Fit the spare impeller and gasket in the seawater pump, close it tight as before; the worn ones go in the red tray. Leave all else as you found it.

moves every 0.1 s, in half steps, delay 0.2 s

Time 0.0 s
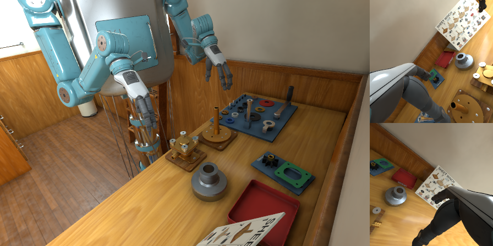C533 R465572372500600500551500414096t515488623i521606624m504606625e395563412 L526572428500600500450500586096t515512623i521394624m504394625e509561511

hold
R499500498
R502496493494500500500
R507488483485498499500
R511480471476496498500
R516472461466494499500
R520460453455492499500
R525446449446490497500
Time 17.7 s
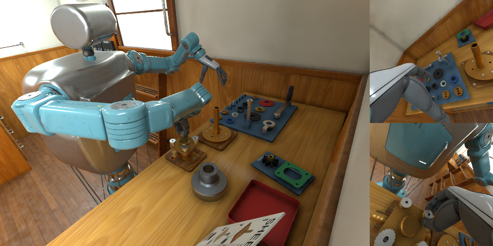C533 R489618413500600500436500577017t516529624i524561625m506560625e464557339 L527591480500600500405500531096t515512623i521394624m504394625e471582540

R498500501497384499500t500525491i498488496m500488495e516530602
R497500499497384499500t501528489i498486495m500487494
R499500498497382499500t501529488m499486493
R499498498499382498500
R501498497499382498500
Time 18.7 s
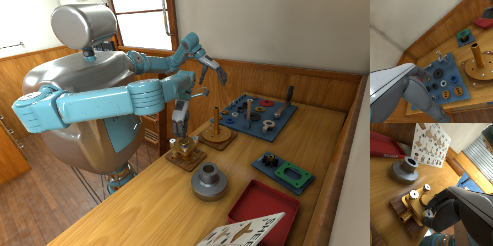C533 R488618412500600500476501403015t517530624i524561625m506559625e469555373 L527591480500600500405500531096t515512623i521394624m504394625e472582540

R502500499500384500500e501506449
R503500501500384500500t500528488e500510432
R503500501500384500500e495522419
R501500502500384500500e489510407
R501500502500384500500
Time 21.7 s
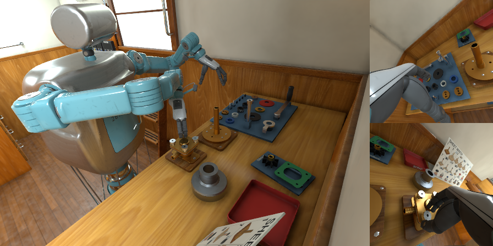C533 R489616412500600500493500400032t515523625i524570625m506570625e469554370 L527591480500600500405500531096t515512623i521394624m504394625e472582540

R500500500500614500500
R500500500500614500500
R498500501500614500500
R499500498500614500500
R499502498500614500500
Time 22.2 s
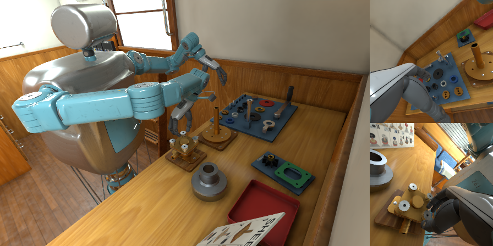C533 R488615412501600500406501467032t515523625i524570625m506570625e469559369 L527591480500600500405500531096t515512623i521394624m504394625e472582540

R500500500500614500500e491502408
R500502500500614500500
R500504500500614500500
R498506501502606499500t500506500i500496500m500496500
R500508500502590499500
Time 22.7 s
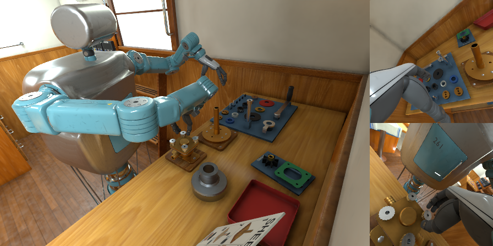C533 R489616412500600499425501566032t515523625i524570625m506570625e466560345 L527591480500600500405500531096t515512623i521394624m504394625e472582540

R500508500502564499500t500506500i500496500m500496500
R498504501502532499500t500505499i500496500m500496500
Rt500500499i500496500m500496500
Ri500496500m500496500
Rt501500500i500495500m500496500
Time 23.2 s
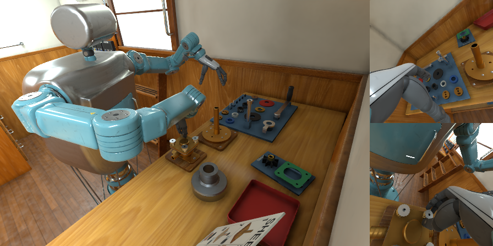C533 R489617412500600500465500594021t514528624i524564625m506564625e461558332 L527591480500600500405500531096t515512623i521394624m504394625e472582540

Rt501500500i500495500m500496500
R500500500500498500500t501504500i500499500m500499500
R499500498500482500500t502517495i499494497m500494497
R501500497500458500500t504528490i498489495m500489494
R500502500498428501500t504531487i497485494m499486493
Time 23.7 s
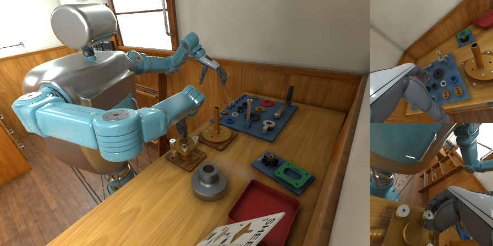C533 R488617412501600500460500592018t514528624i524561625m506561625e462559334 L527591480500600500405500531096t515512623i521394624m504394625e472582540

R500500500498402501500t503529488
R498500501500390500500t503529488i497484494m499485493
R498500501500386500500
R498500501499386498500
R500500500499386498500
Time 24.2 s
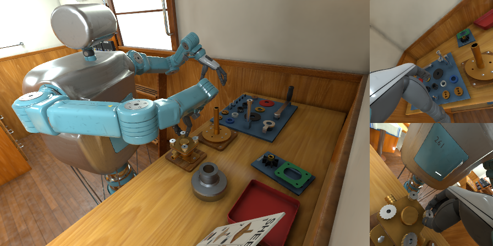C533 R489617412500600501408500540015t516530624i523560625m505560624e467562350 L527591480500600500405500531096t515512623i521394624m504394625e472582540

R500500500497386499500
R500500500497386499500
R500500500499386498500t501530488m500487494
R499500498499386498500
R499500498499386498500
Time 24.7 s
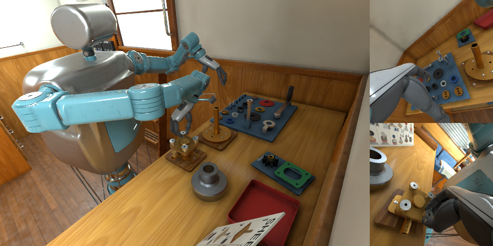C533 R489617412500600501420500440015t516530624i524560625m505560624e469559371 L527591480500600500405500531096t515512623i521394624m504394625e472582540

R500500500500386500500e501480489
R500500500500386500500e502494474
R500500500500386500500t500530488e501494461
R500500500499386498500e501500447
R500500500502384499500e499510430
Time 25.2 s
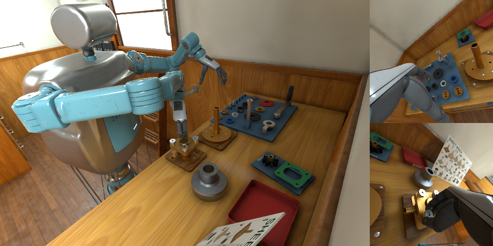C533 R489617412499600500511500401015t516530624i524561625m505560624e469554371 L527591480500600500405500531096t515512623i521394624m504394625e472582540

R500500500502384499500e495524417
R500500500502386499500e488512411
R500500500502386499500
R500500500502386499500
R498500501502386499500t500530488
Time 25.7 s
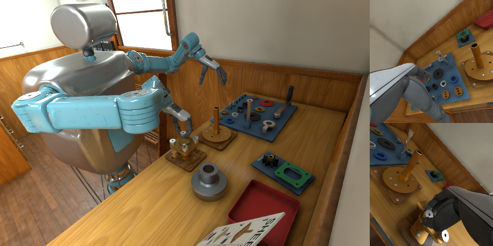C533 R489617412499600499595501470015t515530624i524560625m505560625e467555348 L527591480500600500405500531096t515512623i521394624m504394625e471582540

R498500501502384499500
R497500499501388502500
R497500499501392502500t501528489i498486495m500487494
R497500499503410501500t500514496i499493498m500493497e478460472
R499500498504434501500t501500500i499500500m500499500
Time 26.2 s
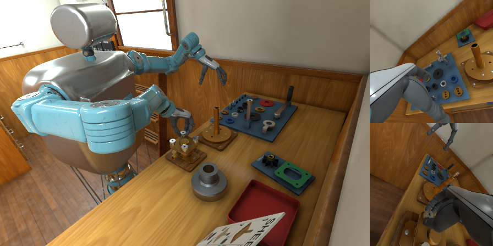C533 R489617413499600498575502566015t513530624i524560625m505561625e458549328 L527591480500600500405500531096t515512623i521394624m504394625e471582540

R500498500502466499500t501499500i499501500m500501500
R500498500502496499500t500498500i500502500
R498496501501530502500t499499500i500502500m500502500e500522494
R500492500501566502500t499497500i500503500m500503500e507556495
R500490500500592500500t500495500i500507500m500507500e519554517
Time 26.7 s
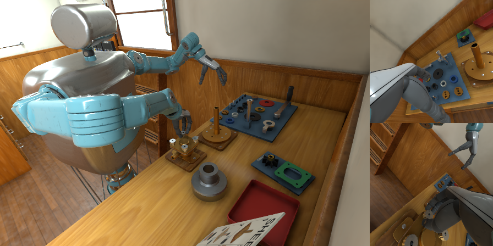C533 R489617412500600499556501583020t514527624i524563625m505563625e456545326 L527591480500600500405500531096t515512623i521394624m504394625e472582540

R502494499501606497500t501496500m501507499
R503494501499612498500t501498500i500504500m501505500
R501498502499614498500t501500500m501501500e542504598
R500500500499616498500
R499500498497616499500e529510602
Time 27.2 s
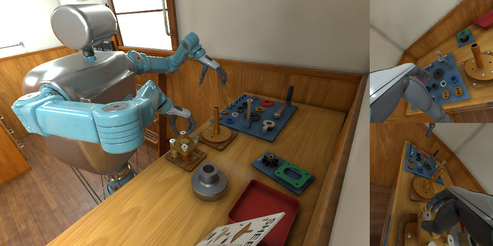C533 R489615412499600500600501498032t515523624i524570626m506571625e465555340 L527591480500600500405500531096t515512623i521394624m504394625e472582540

R499500498498616501500
R498500501498614501500e512514589
R498502501498614501500e507486580
R498500501498614501500e501466571
R499500498500614500500e499472558
